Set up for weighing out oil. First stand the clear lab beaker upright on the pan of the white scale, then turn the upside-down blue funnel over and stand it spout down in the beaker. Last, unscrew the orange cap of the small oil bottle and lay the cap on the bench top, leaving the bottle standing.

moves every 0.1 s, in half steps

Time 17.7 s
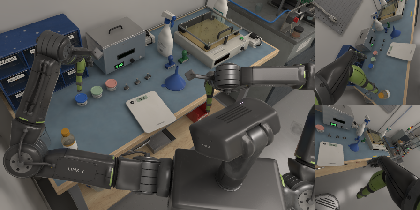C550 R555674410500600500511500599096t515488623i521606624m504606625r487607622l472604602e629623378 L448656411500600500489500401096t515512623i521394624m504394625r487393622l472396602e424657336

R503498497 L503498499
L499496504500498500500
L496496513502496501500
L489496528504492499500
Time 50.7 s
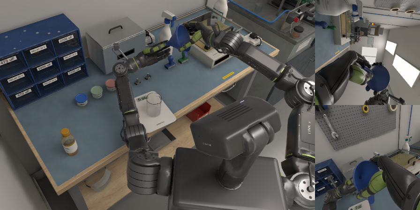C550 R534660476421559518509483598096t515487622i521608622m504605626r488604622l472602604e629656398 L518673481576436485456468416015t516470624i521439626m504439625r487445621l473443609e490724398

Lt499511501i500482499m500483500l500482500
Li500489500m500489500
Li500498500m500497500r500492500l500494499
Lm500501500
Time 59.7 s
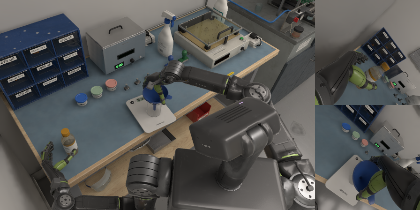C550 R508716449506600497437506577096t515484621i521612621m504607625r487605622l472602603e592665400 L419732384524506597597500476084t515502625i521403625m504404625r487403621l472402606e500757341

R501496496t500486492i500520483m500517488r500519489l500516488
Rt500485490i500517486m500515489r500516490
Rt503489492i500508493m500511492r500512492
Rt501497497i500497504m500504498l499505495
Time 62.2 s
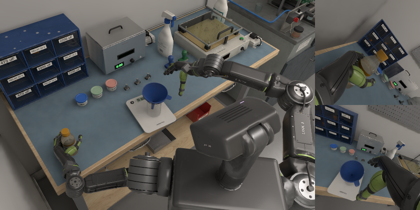C550 R527697449468595495455489588096t515484621i521606624m504607625r487607621l472604603e625661400 L424737403524505597597500476055t515488625i521418625m504417625r487418621l473416609e507748371

R563488500494518532500t500505502i500501500m500499500 Lt500497500i500505500m500505500r500505500l500506500
R564486498493518534500t500511503i500496502m500498501 Li500505500m500505500r500505500
R564488498496516532500t500502500i500499500m500499500 Lt500496500i500505500m500505500r500505500l500505500
R564490498496516532500t500511503i500493502m500496500 Lt500496500i500505500m500505500r500505500l500505500
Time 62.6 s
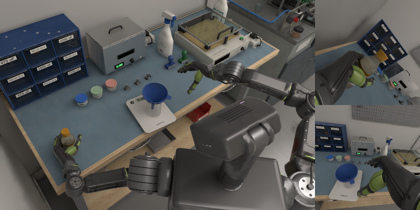C550 R542694450443582499472482594096t515492624i521602625m504604626r487605622l472603603e643667395 L424737403524505597597500476044t515484625i521425625m504424625r487424621l473423609e506748371

R562490497495518534500t500496499i500502499m500500499 Lt500496500i500505500m500505500r500505500l500505500
R562490497495518534500i500502500m500501500 Lt500496500i500505500m500505500r500505500l500505500
R562490497496518532500 Lt500495500i500505500m500505500r500504500l500505500
R562490497496516532500 Lt500495500i500505500m500505500r500504500l500505500
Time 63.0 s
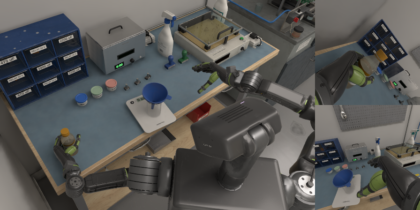C550 R554691450425566505490481598096t515490624i521604625m504604625r487605622l472603603e658676387 L425737403524505597597500476033t515479625i521431625m504430625r487430621l472430609e506748371

R559490498496516532500 Lt499500500i500505500m500505500r500504500l500505500
R559490498496518532500 Lt500502500i500505500m500505500r500504500l500505500
R560490497496518532500 Li500505500m500505500r500504500l501500500
R560490497495516534500 Li500505500m500505500r500504500l500499500
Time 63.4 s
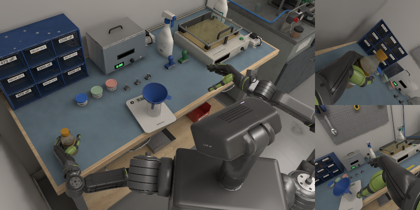C550 R567689450412546515508483598096t515489623i521604625m504604625r487605622l472603603e668686378 L425737403524505597597500476029t515481625i521437625m504436625r487435621l473433609e506748371

R558490498495516534500 Li500505500m500505500r500504500
R558488498496516532500 Li500505500m500505500r500504500
R558488496496518532500 Li500501500m500505500r500504500
R558486498496518532500 Li500499500m500505500r500504500
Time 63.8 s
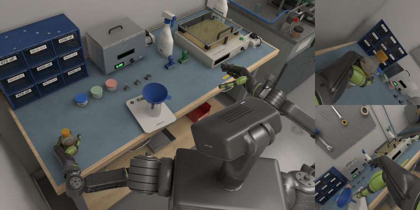C550 R579686450406524525524491597096t515489623i521604625m504604625r487605622l472603603e674695368 L425737403524505597597500476025t515481625i521440626m504442626r487440621l472432609e506748371

R554488497496516532500 Lm500505500r500504500
R547488497497514528500 Lm500505500r500505500
R537492497497512522500e507526473 Lt500491499i500504499m500502499r500506500
R526494498497508516500 Lt503468491i499516494m500506496l500501500
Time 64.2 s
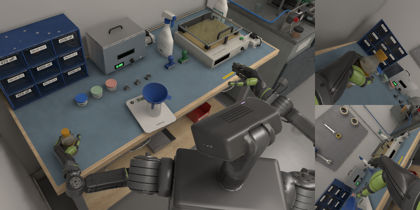C550 R589683451406507534534499594096t515489623i521604625m504604625r487605622l472603603e676703360 L425737403524505597597500476019t515478624i521440625m504447625r487446622l472432609e506748371

R513494498499504510500 Lt506450477i499526488m500511493l500503500
R505496497 Lt508446468i498530484m501513492r501508496l501504499
Lt506453472m501509495r502511495l501506499
Lt505458476i500524488m502506497l501506499
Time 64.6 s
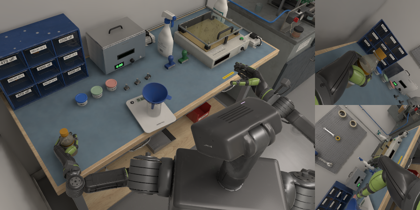C550 R590683451407504535535500594096t515489623i521604625m504604625r487605622l472603603e676704359 L425737403524505597597500476000t517465619i521446621m503455620r488449620l472435609e506748371

Lt504460478i499523490r501506497
hold
L501498498
R496498499
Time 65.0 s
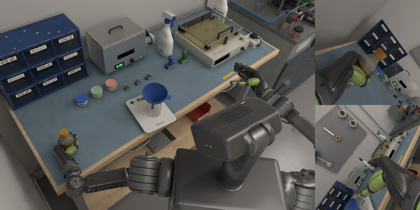C550 R590683450407504535535500594096t515489623i521604625m504604625r487605622l472603603e676704359 L425737403524505597597500476001t517467620i521446622m506455620r488450619l473435609e506748371

L498500499
R499498497 Li499522490r501503499l501505500
hold
hold
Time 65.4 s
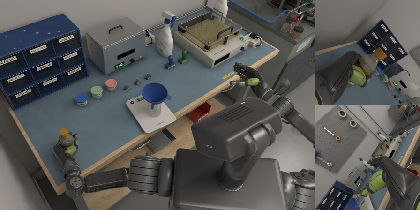C550 R589683450407504535535500594096t515489623i521604625m504604625r487605622l472603603e676704359 L425737403524505597597500476001t517467620i520446622m506456620r488450619l473435609e506748371

hold
hold
Ri501501500m501501500r500485501l501495502
Rt500499500i502501500r500457491l503471506 Li499523489l501506499
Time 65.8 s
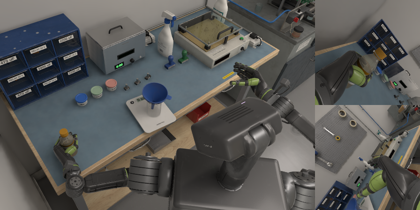C550 R589683451407504535535500594096t515489623i521605625m504605625r487597622l473600604e676704359 L424737403524505597597500476001t517467620i520446622m506456620r488450619l473435609e506748371

Ri502501500m502502500r502438463l506443491
Rt500499500i502501500r503453447l507442463 Lt503458478i499521491r500504498
Rr502478458l504465453
Rl501492465
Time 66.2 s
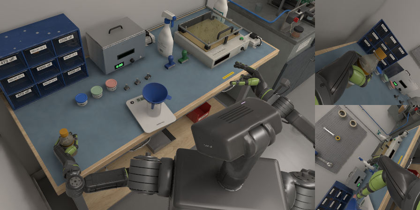C550 R589683451407504535535500594096t515488623i524606624m506606625r490540572l479537568e676704359 L425737403524505597597500476001t517467620i521446622m506456620r488451619l473436609e506748371

Rr500500497l500500488
Rt500503501i500495501m500497500r500500495l501501496 L499498497e498498508
Rt500511501i500485501m500488500 L501492498e496494513
Rt500511501l500501498 L502482501e495490522
